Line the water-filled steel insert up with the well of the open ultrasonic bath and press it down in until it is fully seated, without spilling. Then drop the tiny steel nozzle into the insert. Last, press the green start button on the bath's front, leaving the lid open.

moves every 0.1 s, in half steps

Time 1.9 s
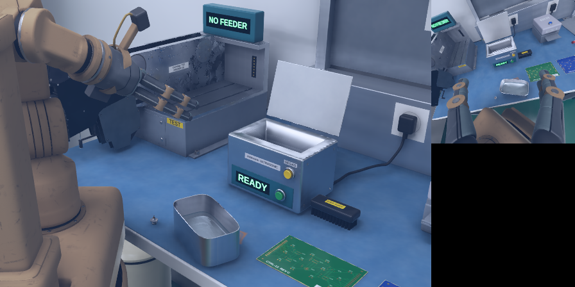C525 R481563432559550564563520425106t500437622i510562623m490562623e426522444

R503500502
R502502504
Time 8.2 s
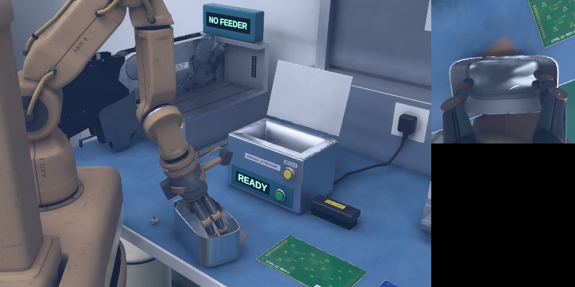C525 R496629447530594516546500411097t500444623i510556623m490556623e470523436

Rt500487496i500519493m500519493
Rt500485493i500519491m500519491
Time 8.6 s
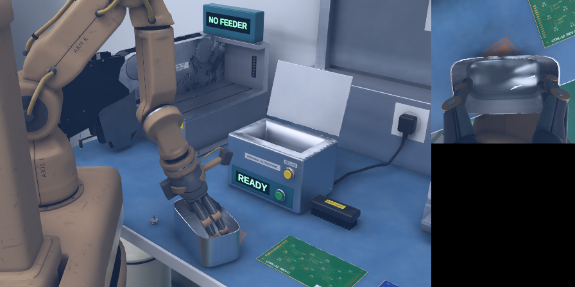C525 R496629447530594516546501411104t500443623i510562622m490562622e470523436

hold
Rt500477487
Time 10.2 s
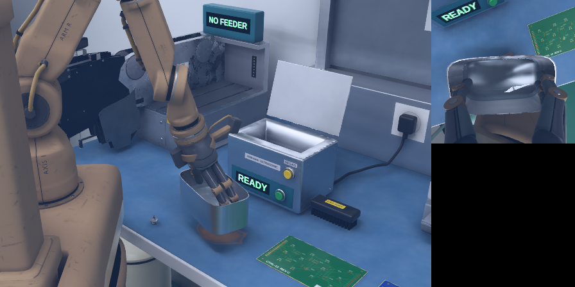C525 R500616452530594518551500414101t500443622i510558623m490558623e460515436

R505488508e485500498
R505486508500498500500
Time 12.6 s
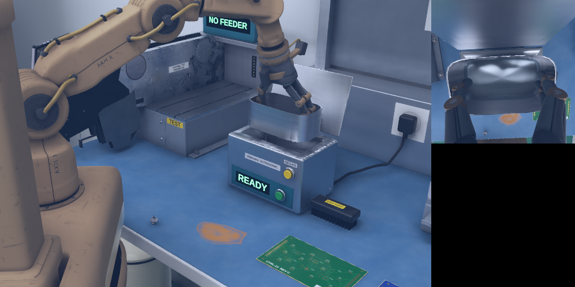C525 R535595498524594524573499432101t500443622i510558623m490558623e476540456

hold
hold
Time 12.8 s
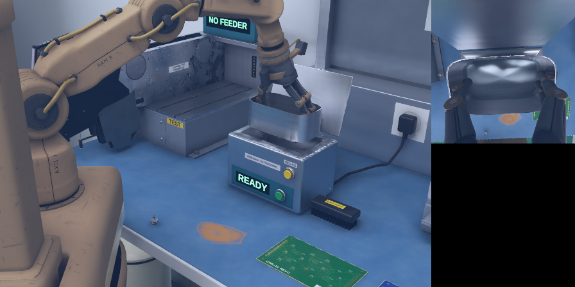C525 R535595498524594524573499432101t500443622i510558623m490558623e476540456

R498498499
R497496498
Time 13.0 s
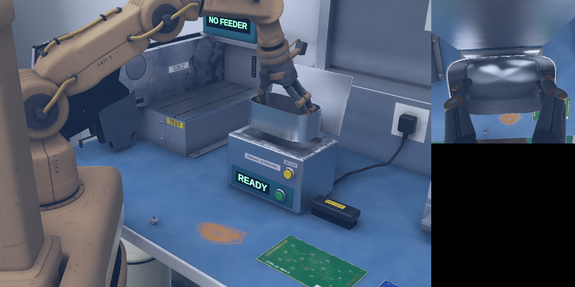C525 R535595498524594524573499432101t500443622i510558623m490558623e476540456

hold
hold
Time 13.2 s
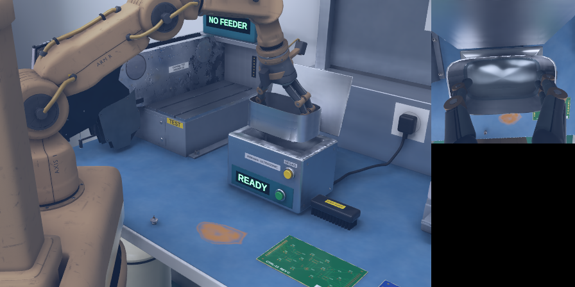C525 R535595498524594524573499432101t500443622i510558623m490558623e476539455

R499498502
hold
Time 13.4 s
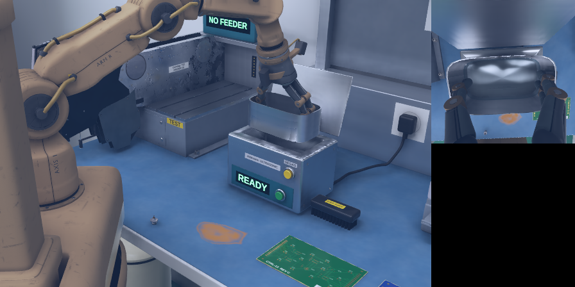C525 R535595498524594524573499432101t500443622i510558623m490558623e476539455

R499502502
R498506499
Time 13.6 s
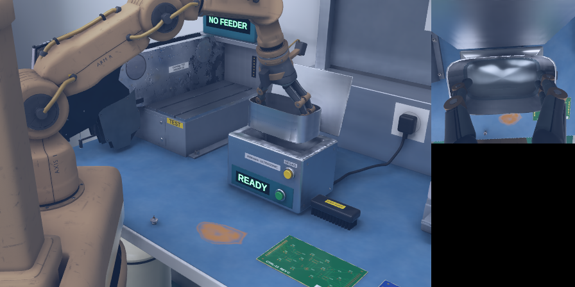C525 R535595498524594524573499432101t500443622i510558623m490558623e476539455

R498510499
R497514501
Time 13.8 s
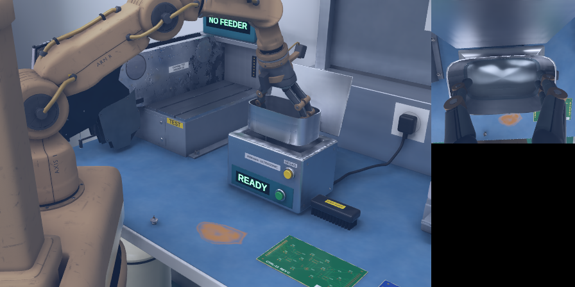C525 R535597498524594525573499432101t500443622i510558623m490558623e476539455

R499518502
R500522500
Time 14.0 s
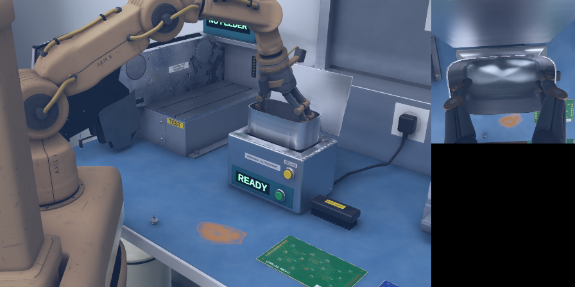C525 R535599498524594524573499432101t500443622i510558623m490558623e476540456

R500528500
R497534501
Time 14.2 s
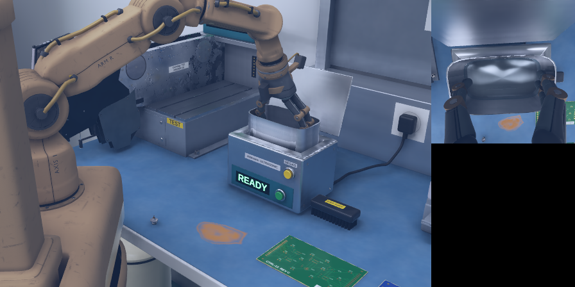C525 R535603498524594524573499432101t500443622i510558623m490558623e476540456

R497536501
R499536502
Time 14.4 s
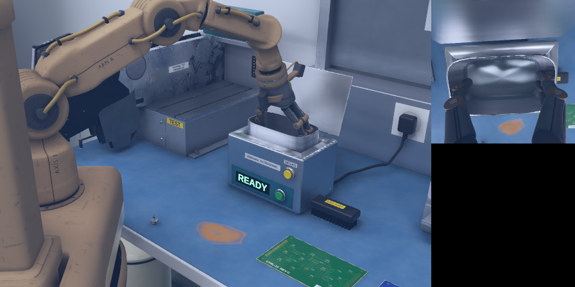C525 R535607498524594524573499432101t500443622i510558623m490558623e477541456

R500532500
R498528499
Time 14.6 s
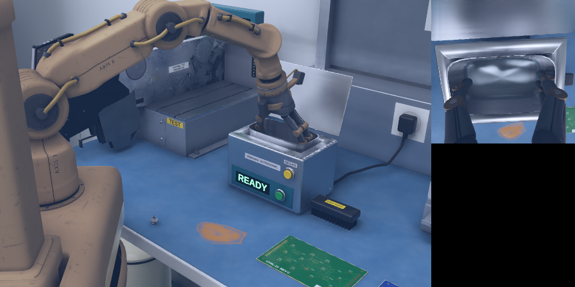C525 R535610498524594524573499432101t500443622i510558623m490558623e477543456

R498520499
R499514502
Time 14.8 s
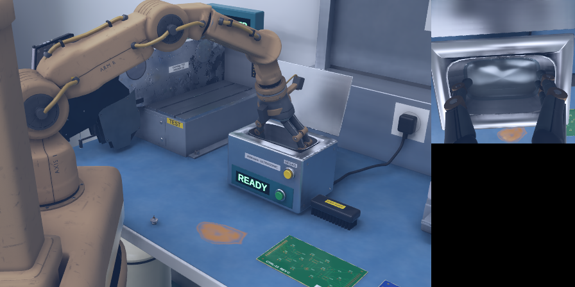C525 R535613498524594524573499432101t500443622i510558623m490558623e478544457

R499510502
R499508502
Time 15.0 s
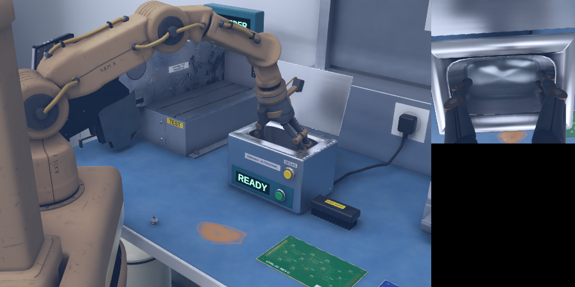C525 R535614498524594524573499432101t500443622i510558623m490558623e478544457

R498506499
R498508499
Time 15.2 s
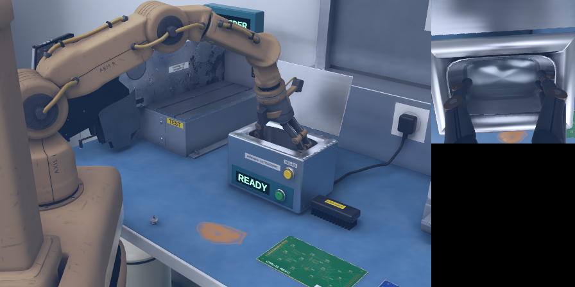C525 R535614498525594524573498432101t500443622i510558623m490558623e478544457

R498510499
hold
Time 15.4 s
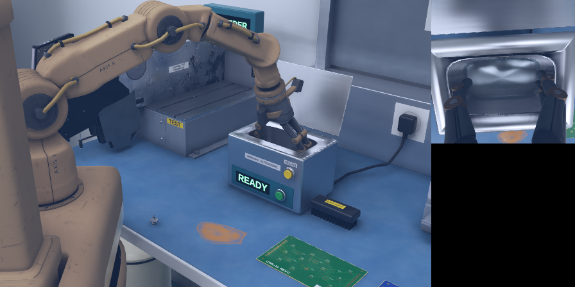C525 R535614498525594524573498432101t500443622i510558623m490558623e478544457

R500510500
hold
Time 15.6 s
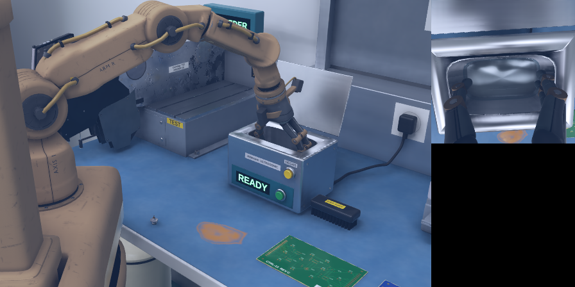C525 R535614498525594524573498432101t500443622i510558623m490558623e478544457

hold
R500504500t500498500i500495500m500495500
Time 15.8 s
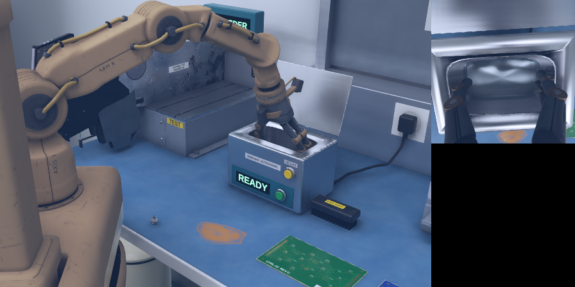C525 R534614498525594524573498432101t500443622i510558623m490558623e478544457

R499500502t500507501i500489500m500489500
R501498503t500508501i500488500m500488500
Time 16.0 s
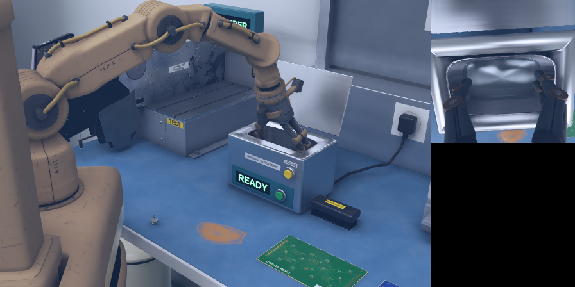C525 R534614498524594524573499432093t500444622i510552623m490552623e478544457

R500494500t500509500i500488500m500489500
R496484495t500507500i500488495m500489495
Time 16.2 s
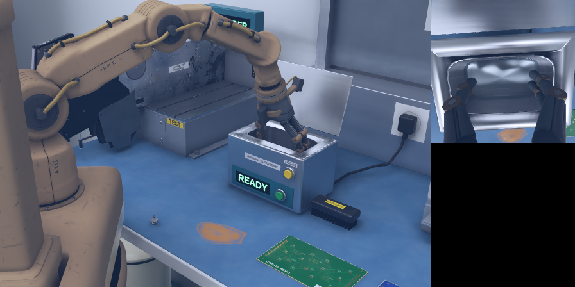C525 R534613497524594524573499432081t500450623i510545623m490546623e478544457

R489470491t500506500i500488491m500489492
R477456483t500506499i500487487m500488488
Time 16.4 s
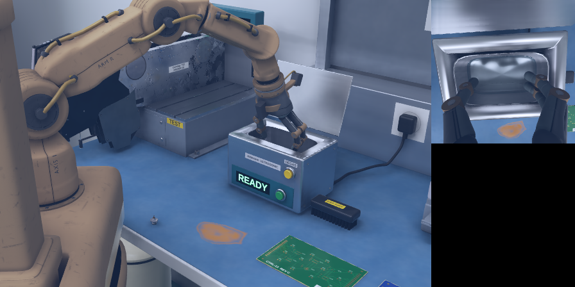C525 R533609496524594525573499432069t500454623i510536618m490538618e477541456

R467446474502496501500t500507495i500489489m500489489
R455458470502484501500t500508492i500490493m500489492
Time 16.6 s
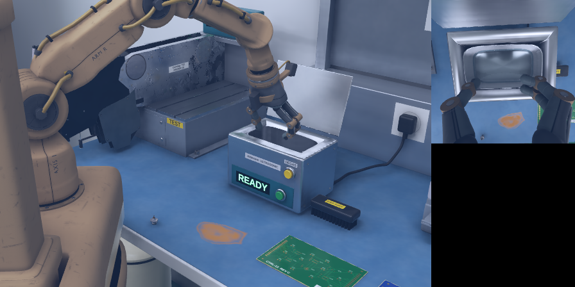C525 R529603493524594526575499434057t500458620i510529611m490531611e474534453

R446476469502470501500t500509489i500490497m500490496
R443490471502464501500t500512489i500489499m500490499
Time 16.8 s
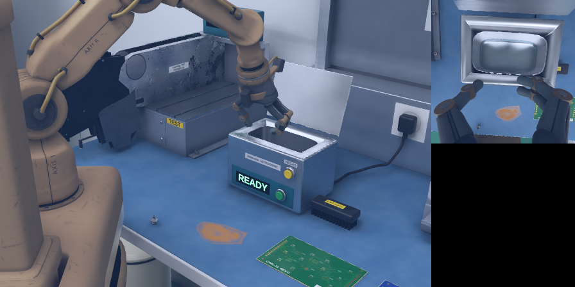C525 R524601490521593529581500441049t500462616i510526609m490526609e470528449

R443498471502464501500t500510492i500495500m500495500
R440502472502464501500t500508496i500495500m500495500
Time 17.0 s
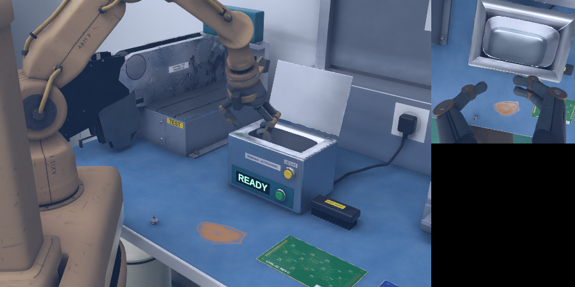C525 R516601486516593533589500455035t500471608i510520609m490521609e467523446

R440506472501462503500t500506499m500496500
R443512471501462503500t500505500
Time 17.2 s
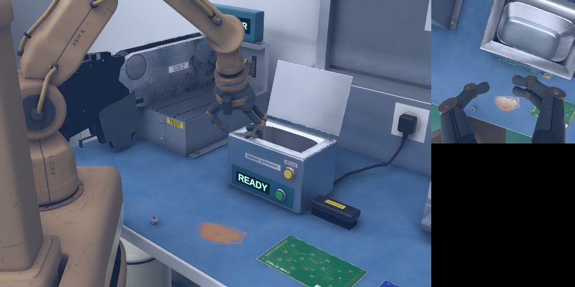C525 R511601484513593535594501465032t500473608i510519609m490520609e464520444

R444518472502462501500t500506500i500501500m500501500
R446524473502464501500t500509497i500495498m500496498
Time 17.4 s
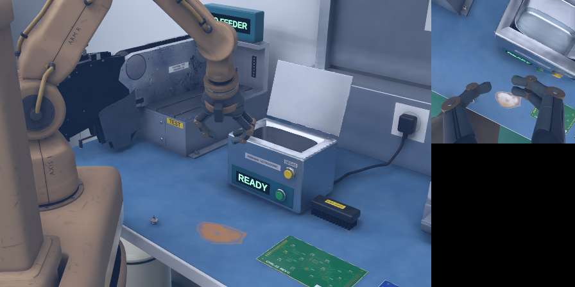C525 R504604479506592537598501482027t500477608i510519609m490519609e462519442

R449528473502464501500t500502500i500499500m500499500
R450530474502464501500t500501500
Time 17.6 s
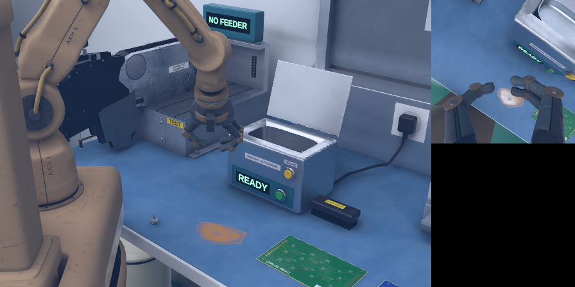C525 R498607476501592539600501495022t500480607i510516608m490517608e462518440

R450534474502464501500t500506498i500495498m500494498
R452536475502462501500t500501501i500501501m500501501
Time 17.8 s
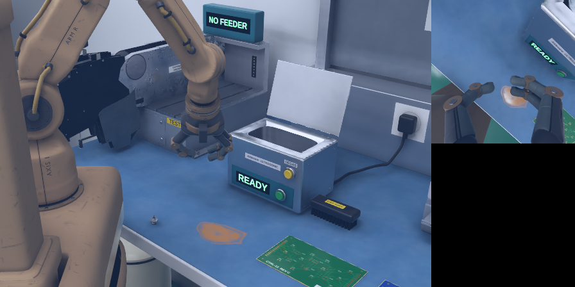C525 R492611473496592540600501509018t500482607i510515608m490515608e462518439

R452536475502462501500t500501501
R454538476502464501500
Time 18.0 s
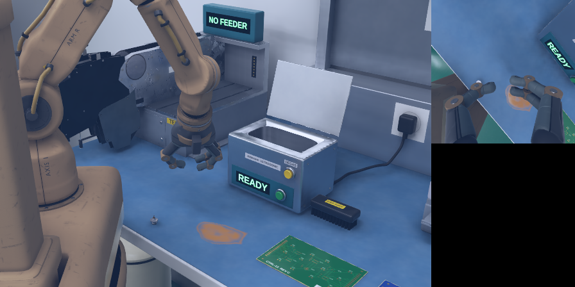C525 R488614471492591540598501519019t500482607i510516609m490516609e463519439

R454540476500464500500
R455540477500462500500i500501500
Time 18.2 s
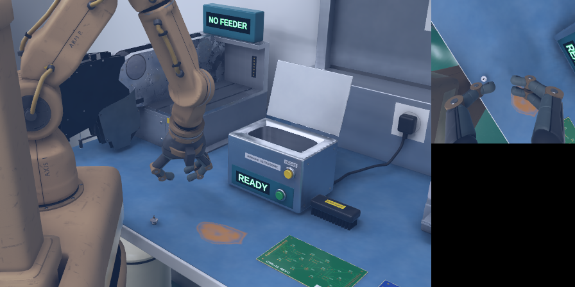C525 R482619467485591538593500536021t500482608i510517609m490518609e465520438

R457540478502464501500
R459538479502466501500
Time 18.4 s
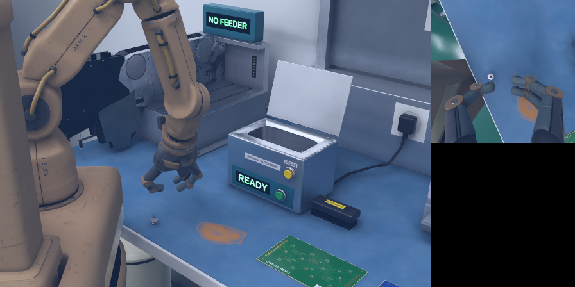C525 R478622465481591537589500545021t500482608i510517609m490518609e468522438

R463534479500470500500
R472526485500476500500
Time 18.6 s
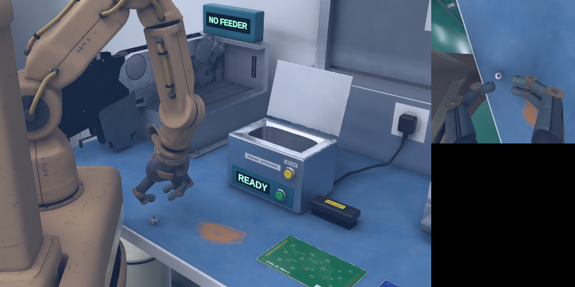C525 R473627462476591535582500557022t500482608i510518609m490518609e471524438

R482518491500484500500
R490510496499492502500
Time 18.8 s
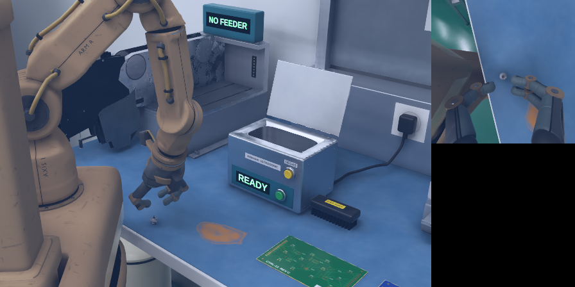C525 R471628461474591534579500561022t500482608i510518609m490518609e472525439

hold
hold
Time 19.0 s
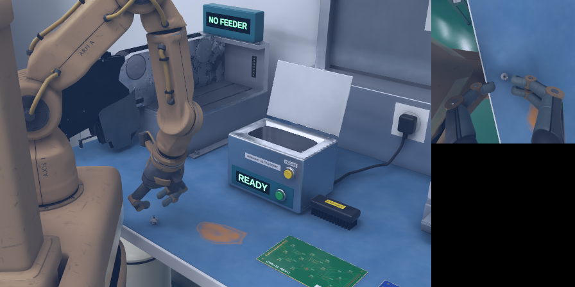C525 R471629461474591533579500561022t500482608i510518609m490518609e473526439

hold
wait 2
R502500504
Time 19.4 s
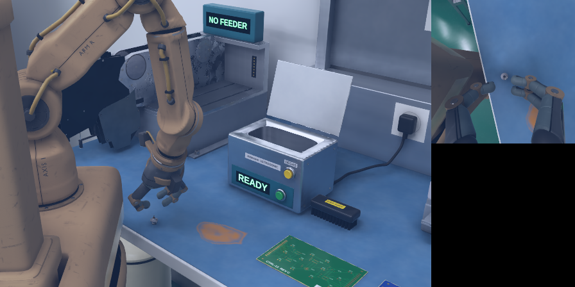C525 R471629461474591533579500561022t500482608i510518609m490518609e472526439

hold
hold
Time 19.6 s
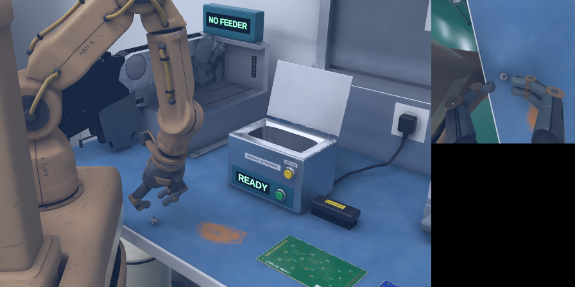C525 R471629461474591533579500561022t500482608i510518609m490518609e473526439

hold
R496514507
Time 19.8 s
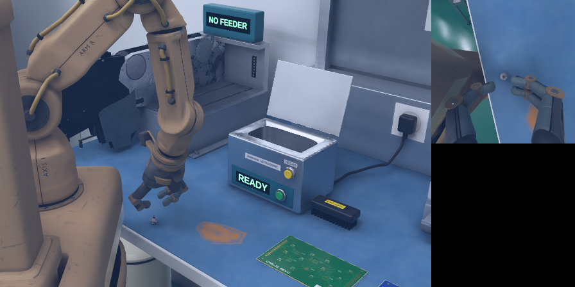C525 R471629461474591533579500561022t500482608i510518609m490518609e473526439

R493528512
R494540513501500498500
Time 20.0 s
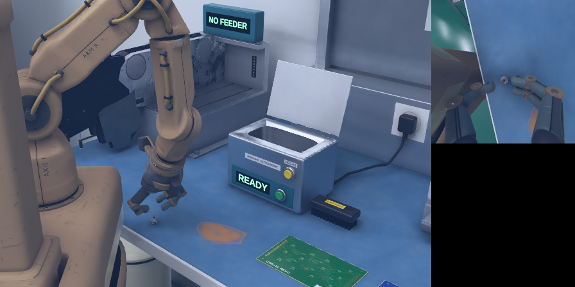C525 R470633463474591533579500561022t500482608i510518609m490518609e474528440

R495544511
R496536507
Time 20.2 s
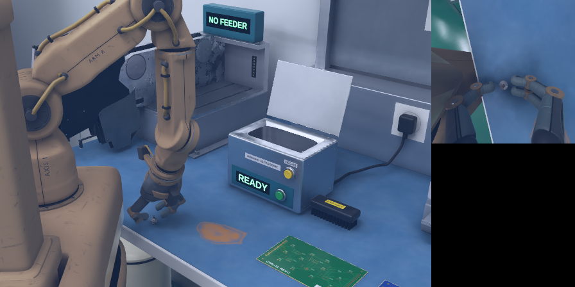C525 R470638464474591534579500561022t500482608i510518609m490518609e477532442

R499524502
R500512500
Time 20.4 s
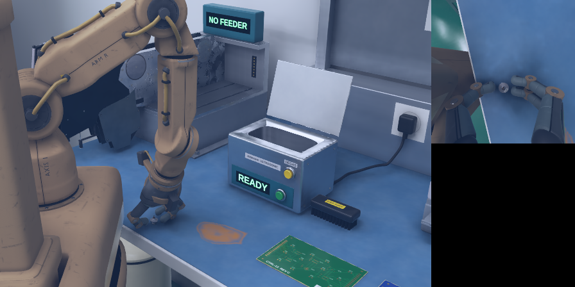C525 R470640464474591534579499561021t500482608i510518609m490517608e479535443

hold
hold
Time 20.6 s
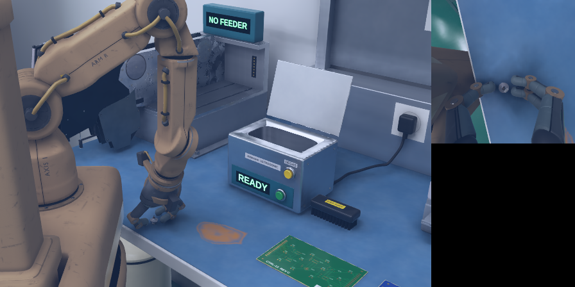C525 R470640464475591534579499561021t500482608i510518609m490518608e479535443

R501502503t500503500i500497500m500498501
Rt500505500i500495500m500496501
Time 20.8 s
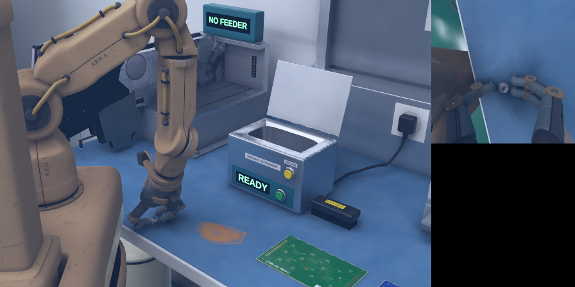C525 R470640464475591534579499561020t500483608i510517609m490517608e479535443

Rm500496501
Rt500504500i500495500m500496501
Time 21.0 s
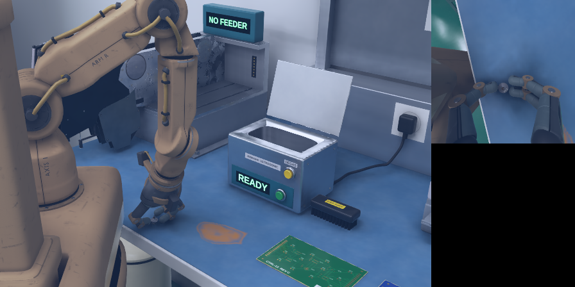C525 R470640464475591534579499561014t500486608i510514609m490514608e479535443

Rt500503500i500495500m500496501
Ri500495500m500496501
